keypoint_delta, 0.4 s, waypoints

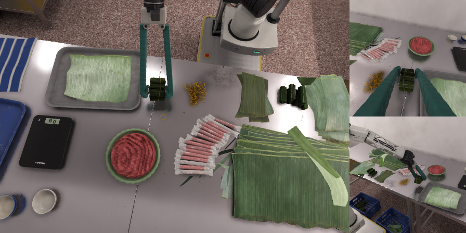R -57 697 331, -1 83 -55, -100 0 2, 72. Camera 789, 2 95 31, 100 -2 0

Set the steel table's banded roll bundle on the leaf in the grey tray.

R359484557488498494498499503
